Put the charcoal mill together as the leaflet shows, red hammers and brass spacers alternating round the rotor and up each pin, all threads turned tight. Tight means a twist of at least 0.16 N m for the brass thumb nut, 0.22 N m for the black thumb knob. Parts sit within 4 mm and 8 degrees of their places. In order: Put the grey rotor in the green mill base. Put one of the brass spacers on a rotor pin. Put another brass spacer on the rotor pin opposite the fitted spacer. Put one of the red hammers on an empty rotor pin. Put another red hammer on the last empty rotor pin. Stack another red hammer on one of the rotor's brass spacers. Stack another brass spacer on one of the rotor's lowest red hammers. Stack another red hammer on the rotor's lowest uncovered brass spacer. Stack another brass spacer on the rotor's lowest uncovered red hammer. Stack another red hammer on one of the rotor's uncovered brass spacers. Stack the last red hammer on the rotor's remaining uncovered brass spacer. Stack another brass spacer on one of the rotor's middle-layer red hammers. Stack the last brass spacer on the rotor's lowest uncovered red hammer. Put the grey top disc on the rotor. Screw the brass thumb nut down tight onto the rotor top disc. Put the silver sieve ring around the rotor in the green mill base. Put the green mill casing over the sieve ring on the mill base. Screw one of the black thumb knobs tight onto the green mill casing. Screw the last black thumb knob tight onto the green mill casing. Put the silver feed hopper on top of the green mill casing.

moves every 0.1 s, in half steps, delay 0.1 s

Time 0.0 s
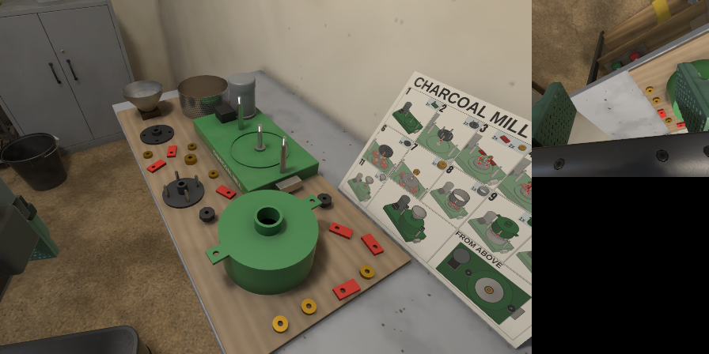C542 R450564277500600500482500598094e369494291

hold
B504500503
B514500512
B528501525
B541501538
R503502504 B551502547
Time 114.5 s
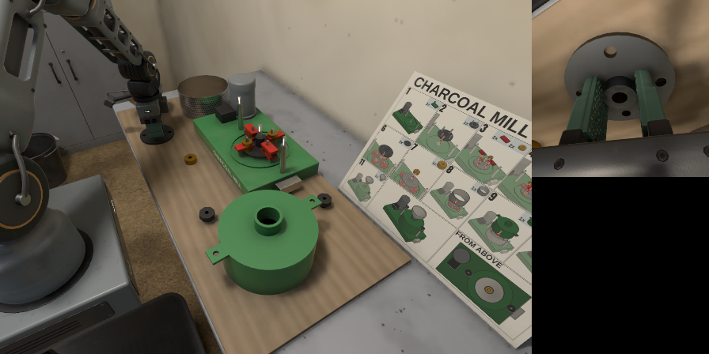C542 R421627434500600500475500597028e415517374

hold
R502494500
R504484499
R514468496500498500500
R530452487500496500500
R555438479500494500500
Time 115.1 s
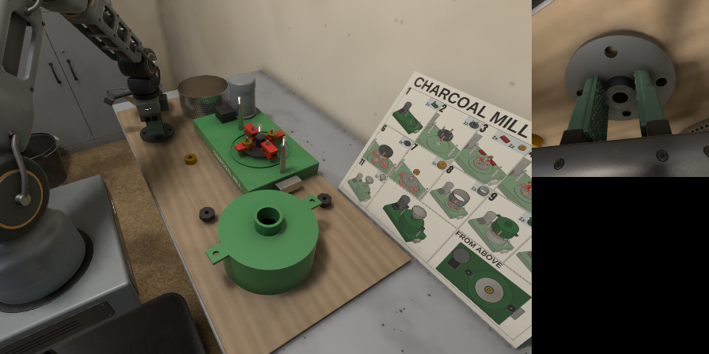C542 R422624434500600500474500597028e415515372

R580434469500492500500
R600434464500490500500
R607436461500488500500
R609432461500488500500
R609434459500488498500
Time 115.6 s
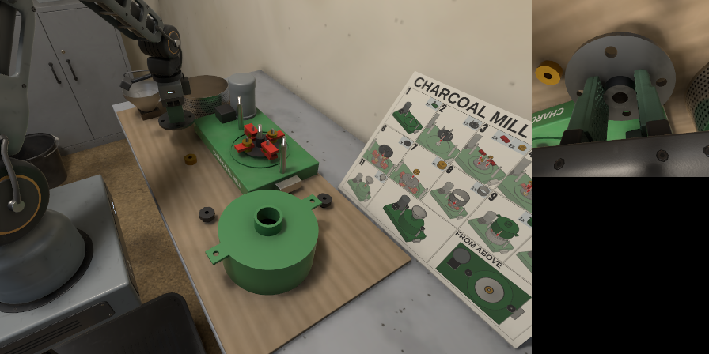C542 R440610427500600500468500595028e422507360

R611434460500488498500
R611438460498488498500
R611448460498488500500
R611468458500488500500
R611492458500488500500
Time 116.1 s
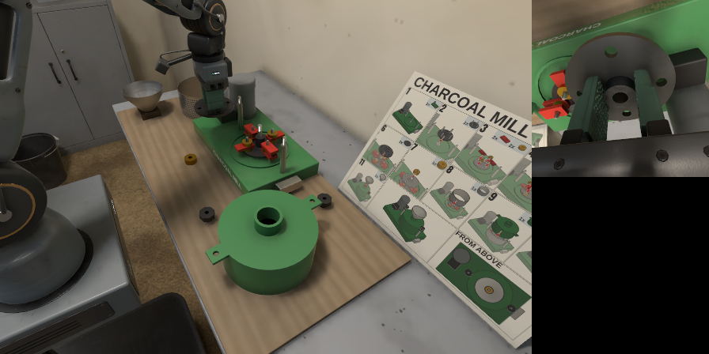C542 R469593416500600500457500590028e430504351

R607512461500488498500
R590522468500490498500
R561520478500494498500
R535512489
R514502496
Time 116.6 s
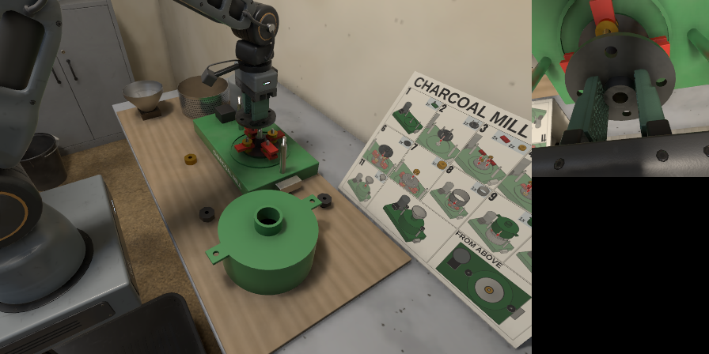C542 R496595406500600500448500586028e442509351

R504498499
hold
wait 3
R498498500
hold
hold
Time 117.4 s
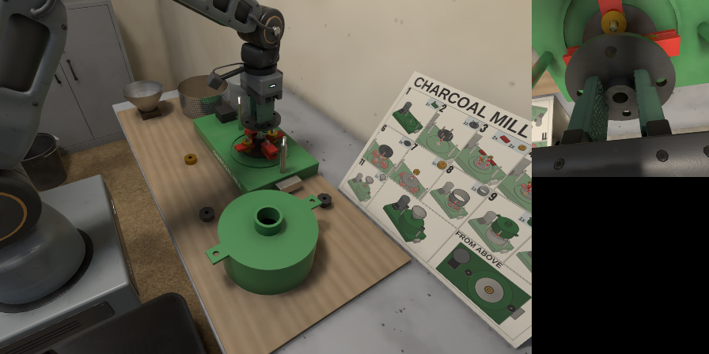C542 R497595406500600500448500586028e443509351

hold
R498506498
R496514499500498500500
R496524499
R498528500
R500530500
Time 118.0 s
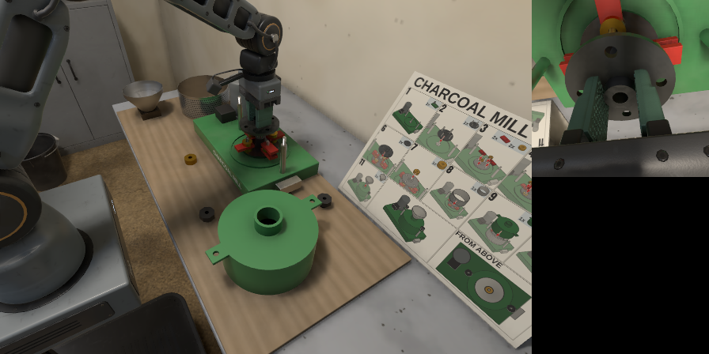C542 R497599406500600500448500585028e443510352

R500528500
R500522498
R500520500
R498512500
R500506500
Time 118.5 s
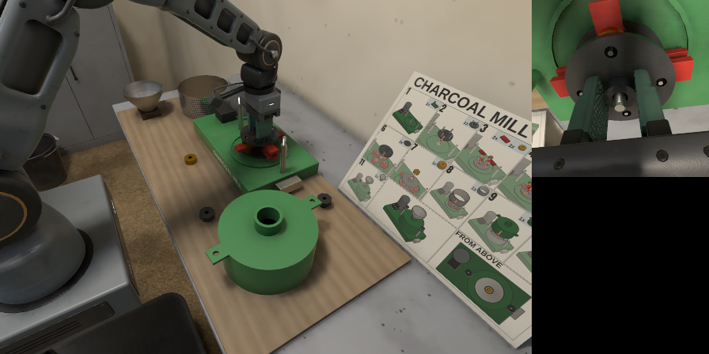C542 R497606406500600500448500585028e445512354

R500502500
hold
hold
R498500500500500500510
R498500500500500500507
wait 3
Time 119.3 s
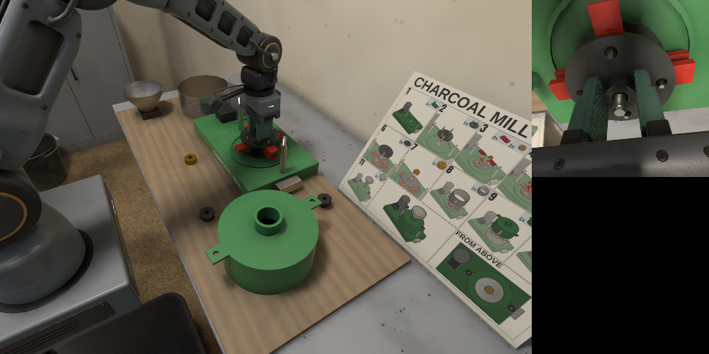C542 R497607406500600500448500585031e445512354

hold
R502496498
R502486498
R494470499500494500500
R484456500500484500500
R464456500500464500500
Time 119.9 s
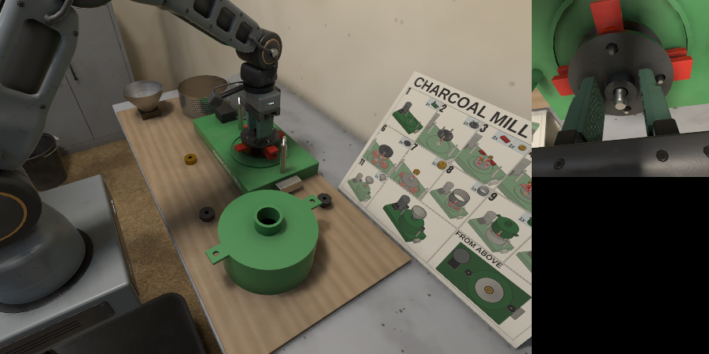C542 R497605405500600500447500585035e444511353

R439468499500440500500
R417496497500418500500
R404524497500404500500
R398548496498396500500
R394562496498394500500
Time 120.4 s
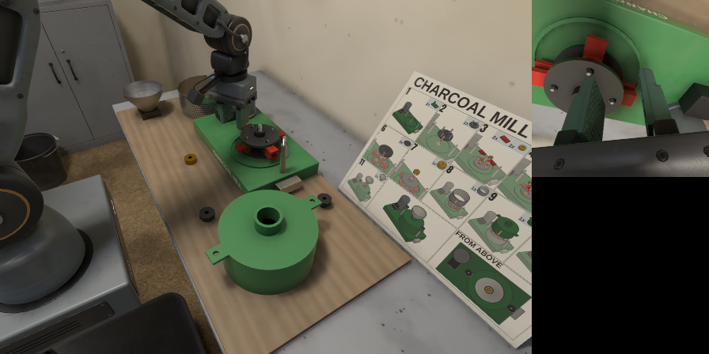C542 R479600405501600500409500541035e434504349

R398568498500398502500
R406568496500404502500
R425560498500422500500
R447544498500446500500
R471524498500470502500
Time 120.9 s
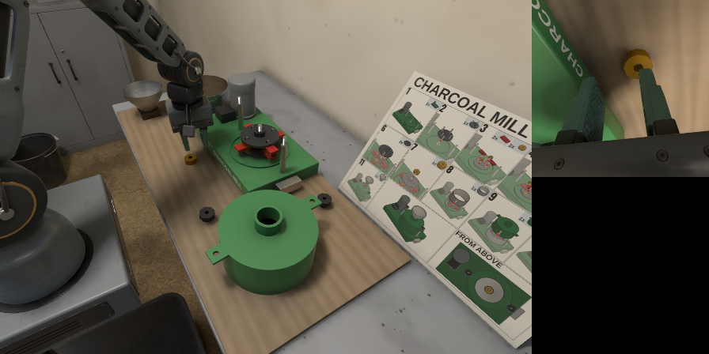C542 R455616405500600500410500457035e427504353

R490510500
hold
R500500500500500500500
hold
hold
R500498500500500500507
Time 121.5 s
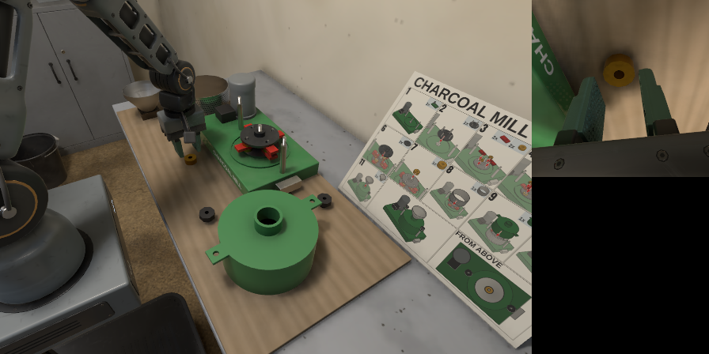C542 R451620404500600500416500445035e427505355

hold
hold
hold
R502506500
R502516500
R502526500500502500500
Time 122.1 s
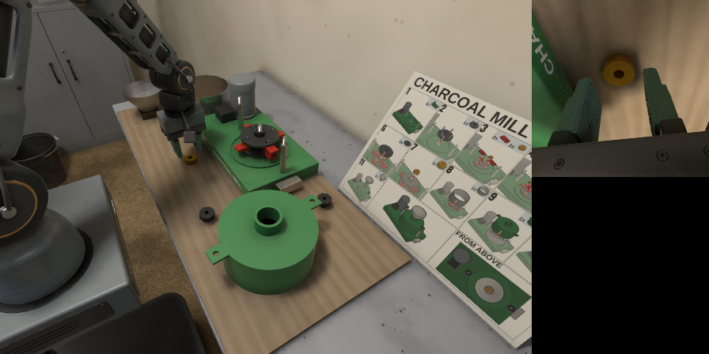C542 R451620404500600500416500445042e427505355

R502536500
R502534500
R500524500
R500510500
hold
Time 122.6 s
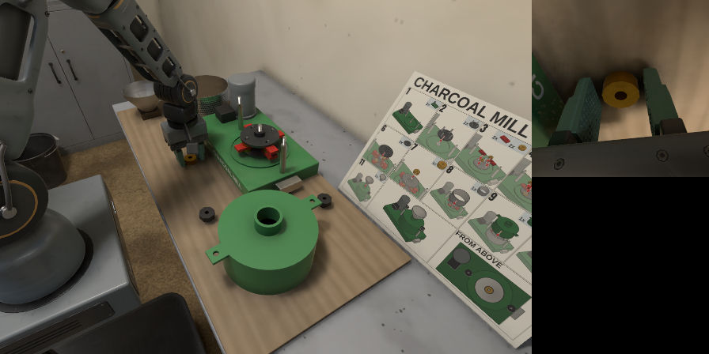C542 R451627404500600500416500446042e429508359

R500500500
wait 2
R500500500500500500460
R500500500500500500460
R500500500500500500460
R500500500500500500461
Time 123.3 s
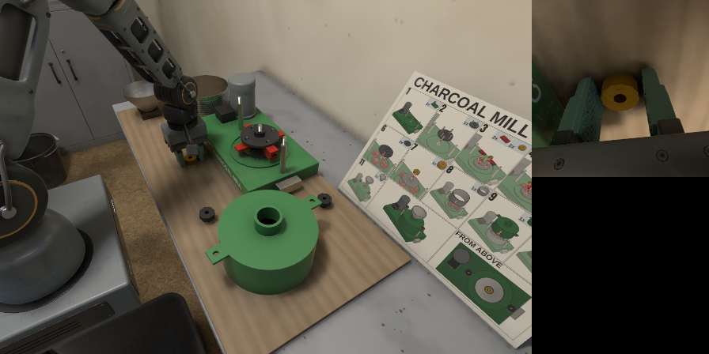C542 R451628404500600500416500446035e429509360

hold
hold
R502494500500498500500
R504482499500496500500
R516462500500484500500
R536438500500468500500
